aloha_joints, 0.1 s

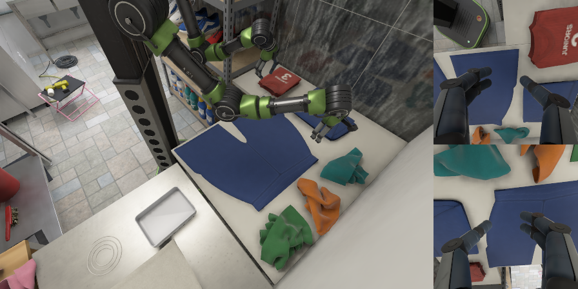R joints 12 35 77 31 -85 133, 703 -296 1059, 0 0 -100, -77 -64 0, 47, tips 0 -33 145, 12 32 147, -12 32 147. L joints -24 10 116 -32 -98 -138, 511 90 1059, 1 0 -100, 86 50 1, 48, tips 0 33 146, 12 -32 146, -12 -32 146. Torso joints 734. Base. Camera 326 -813 1710, -5 57 -82, 100 6 -2
[-0.426, 0.171, 2.028, -0.561, -1.712, -2.408, 0.38, 0.000, 0.033, 0.146, 0.012, -0.032, 0.146, -0.012, -0.032, 0.146, 0.210, 0.612, 1.343, 0.537, -1.487, 2.320, 0.38, 0.000, -0.033, 0.145, 0.012, 0.032, 0.147, -0.012, 0.032, 0.147, 0.734, 0.000, 0.000, 0.000]

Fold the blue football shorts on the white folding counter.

[-0.427, 0.168, 2.021, -0.561, -1.704, -2.403, 0.38, 0.000, 0.033, 0.145, 0.012, -0.032, 0.146, -0.012, -0.032, 0.146, 0.210, 0.609, 1.337, 0.537, -1.479, 2.315, 0.38, 0.000, -0.033, 0.145, 0.012, 0.033, 0.147, -0.012, 0.033, 0.147, 0.709, 0.000, 0.000, 0.000]
